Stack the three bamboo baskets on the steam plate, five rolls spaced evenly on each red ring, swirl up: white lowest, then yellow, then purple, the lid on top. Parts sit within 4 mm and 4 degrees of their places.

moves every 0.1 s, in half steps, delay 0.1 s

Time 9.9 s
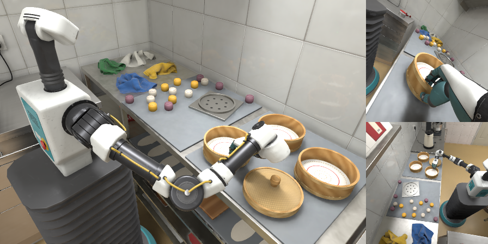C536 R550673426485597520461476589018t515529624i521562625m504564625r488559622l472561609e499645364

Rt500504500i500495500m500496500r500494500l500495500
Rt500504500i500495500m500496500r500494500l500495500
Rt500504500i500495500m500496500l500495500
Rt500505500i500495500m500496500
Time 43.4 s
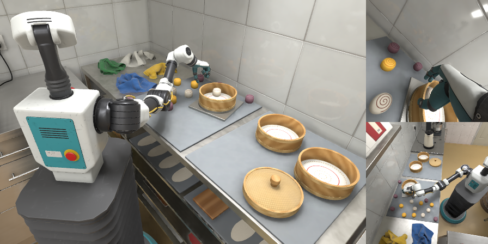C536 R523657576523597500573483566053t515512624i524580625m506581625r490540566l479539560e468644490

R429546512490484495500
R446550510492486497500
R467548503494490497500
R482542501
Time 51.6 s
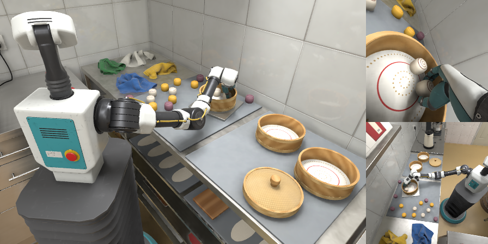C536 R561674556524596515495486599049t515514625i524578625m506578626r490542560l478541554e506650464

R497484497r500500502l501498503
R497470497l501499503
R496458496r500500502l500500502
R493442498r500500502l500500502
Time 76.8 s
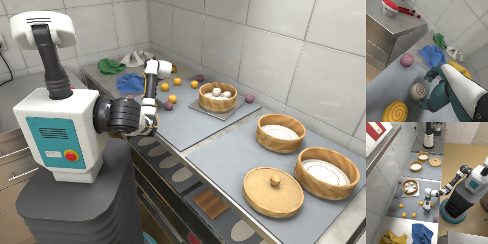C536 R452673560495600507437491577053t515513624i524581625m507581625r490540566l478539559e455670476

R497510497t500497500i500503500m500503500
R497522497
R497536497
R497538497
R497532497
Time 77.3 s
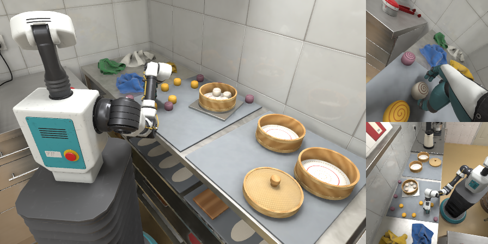C536 R452678560495600506437492577058t515510624i524583625m507583625r490540566l478539559e455672474

R497522497
hold
R497502500
hold
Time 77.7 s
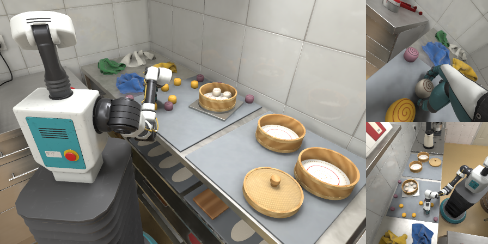C536 R452682560495600507437491577058t515510624i524583625m507583625r490540566l478539559e455674472

hold
hold
R497498497t500506500i500495500m500495500
hold
R497500497t500506500i500495500m500495500
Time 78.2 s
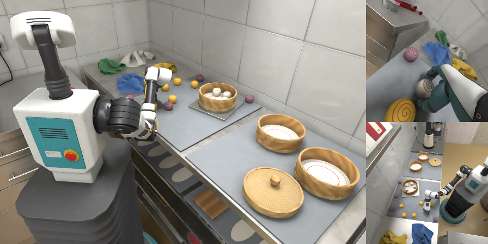C536 R452683560495600507437491577053t515513624i524581625m507581625r490540566l478539559e455674472

Rt500504500i500495500m500495500
Rt500504500i500495500m500495500
Ri500495500m500496500
Rt500499500i499500500m499500500
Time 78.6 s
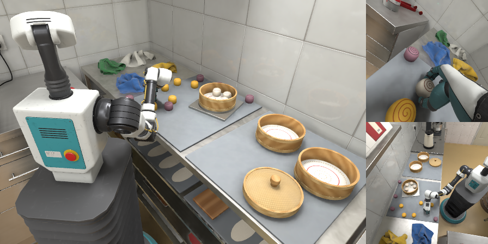C536 R452683560495600507437491577044t515516624i524575625m507575625r490540566l478539559e454674472

Rt501504500i500499500m500499500r500500499l501500499
Rt501506500i500498500m500498500r500500497l501500497
R499494499t501507500
R499484499i500496499m500497499r500500497
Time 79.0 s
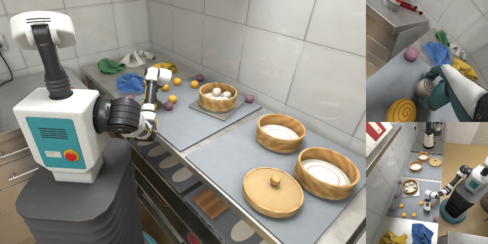C536 R452683560495600507437491577043t515518624i524576625m506575625r490540564l479539558e454674472

R499472499t500506499m500496499r500500497l500500498
R504460499i499495499l500500498
R514454498500502500500t500506499i499496500r500501498l500501498
R538454497500508500500
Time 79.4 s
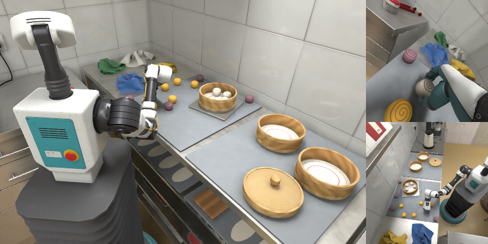C536 R453677560495600507438492578041t515518624i524574625m507574625r490540560l479540555e456672474

R564454495500514500500
R588456494500526500500r500501498l500501499
R602454494500534500500
R608456494500540500500
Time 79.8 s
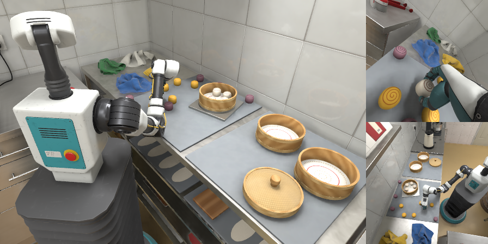C536 R469669559496600507450492586040t515519624i523574625m506573625r490541559l478541554e468669474

R608456494500540500500
R606458496500542500500
R609458496501542499500
R609460496501540499500
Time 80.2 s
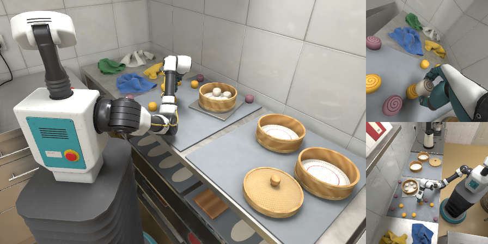C536 R491661558497600508476492597039t515519624i523573625m506573625r490542558l478541553e481664473

R610458495501540499500
R610460495500540500500
R608464494500540500500
R609470496500540497500
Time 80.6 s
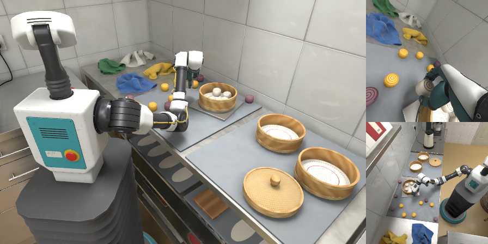C536 R513654558499600509503491600038t515520624i523573625m506573625r490542558l478541553e491658472

R602480494500538497500t500506500i500497500m500497500
R586494495500530497500
R567506495500522500500
R541518497500512500500
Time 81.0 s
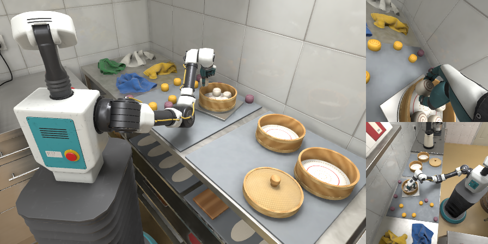C536 R531653557502600508523492597037t515520625i524573626m507573625r490542558l478541553e496653471

R517524498t500506499i500496499m499496499
R503518497501502499500
R497506497
hold
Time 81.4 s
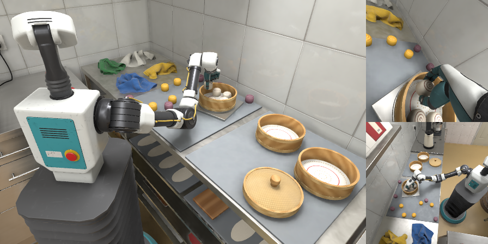C536 R534657557502600509526491596036t515520625i524572625m506572625r490542558l478541553e497654470

hold
hold
R499508499
R499522499
R499544499
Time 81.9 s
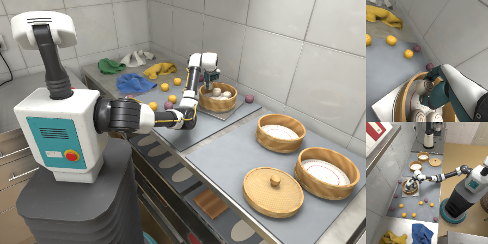C536 R534659557502600509526491596036t515521624i524572625m506571625r490542558l478541553e497655469

R499556499
R499558499
R496546498
R496530498
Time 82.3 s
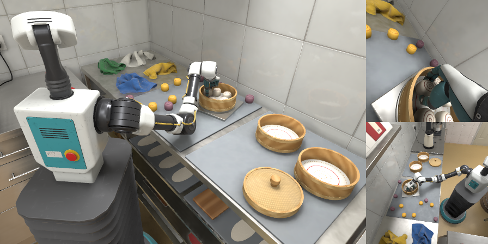C536 R534670557502600509526491596036t515521624i524572625m506571625r490542558l478541553e497660465

R497520497
R499508499
hold
hold
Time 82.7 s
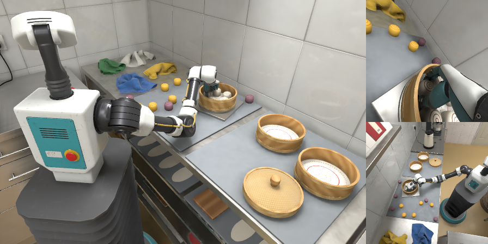C536 R534674557502600509526491596036t515521624i524572625m506571625r490542558l478541553e496661464

hold
R497498497t500503500i500499500m500499500
R497500497t500499500i500500501m500499500
Rt500498500i500502500m500502500
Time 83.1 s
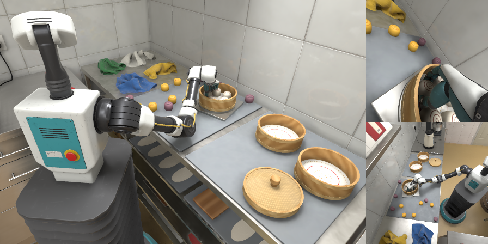C536 R534674557502600509526491596036t515520625i524572625m506571625r490542558l478541553e496661464

Rt500496500i500504500m500504500
Rt500492500i500509500m500510500r500500502l500500501
Rt500494500i500507500m500508500
R497490497l501497503
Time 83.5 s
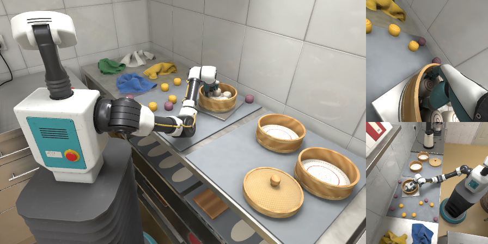C536 R534674557502600509526491596051t515513625i524580626m506580625r490541560l478541554e496662464

R497484497r500500502l501498503
R497470497l500499504
R497458497r500500502
R500448497r500500502l500500502
